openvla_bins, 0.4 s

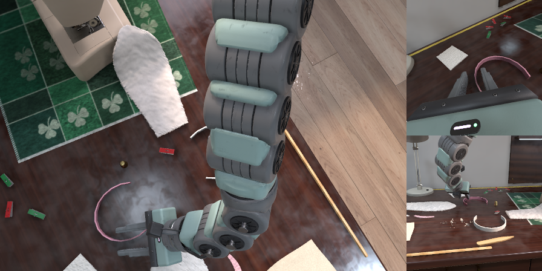R -177 236 830, -80 24 56, -14 -97 20, 37. Camera 892, 0 -21 -98

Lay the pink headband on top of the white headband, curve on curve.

126 129 135 128 128 128 86
